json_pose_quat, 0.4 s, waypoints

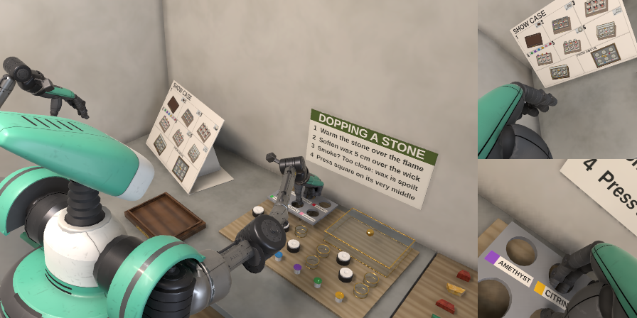R 760 -146 47, 2 0 -100, 99 -15 1, 19, tips 15 28 124, 24 62 125, 7 62 125, -9 40 61, -20 39 55. L 332 463 325, 0 0 -100, -100 0 0, 96, tips 15 12 123, 21 -106 124, 4 -106 125, -13 -107 122, -28 -104 102. Base. Camera -309 -637 932, 69 49 -53, 59 -81 1
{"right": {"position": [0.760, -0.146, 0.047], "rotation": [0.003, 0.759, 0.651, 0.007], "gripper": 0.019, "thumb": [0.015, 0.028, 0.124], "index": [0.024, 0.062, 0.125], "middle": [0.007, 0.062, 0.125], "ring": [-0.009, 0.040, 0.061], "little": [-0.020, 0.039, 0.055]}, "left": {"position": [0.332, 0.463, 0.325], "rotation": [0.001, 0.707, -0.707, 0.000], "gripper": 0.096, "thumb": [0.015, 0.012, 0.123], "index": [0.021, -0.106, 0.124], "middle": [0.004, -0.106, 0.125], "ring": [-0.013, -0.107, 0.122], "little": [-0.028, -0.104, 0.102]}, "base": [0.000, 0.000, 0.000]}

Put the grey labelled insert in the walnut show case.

{"right": {"position": [0.727, -0.122, 0.101], "gripper": 0.005, "thumb": [0.017, 0.047, 0.119], "index": [0.023, 0.055, 0.122], "middle": [0.006, 0.051, 0.121], "ring": [-0.009, 0.041, 0.057], "little": [-0.021, 0.039, 0.053]}, "left": {"position": [0.332, 0.462, 0.325]}}
